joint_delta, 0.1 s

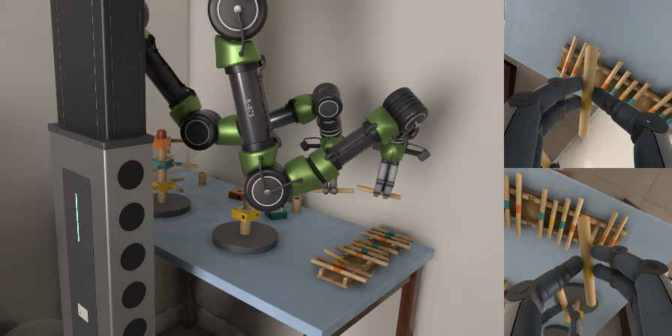R joints 46 6 122 49 -110 134, 408 -423 237, 3 15 -99, -88 -46 -9, 7, tips 0 -13 145, 12 11 145, -12 11 145. L joints -59 32 81 -26 -101 -104, 401 -280 210, -17 -20 -96, 90 37 -24, 7, tips 0 12 144, 12 -13 146, -12 -13 146. Torso joints 678. Base. Camera -634 -940 582, 71 65 -26, 69 -73 4

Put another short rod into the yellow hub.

R445484475575500460493t500508497i500494498m500492497 L529418578560445628493t500491496i500509497m500509496 B500500500
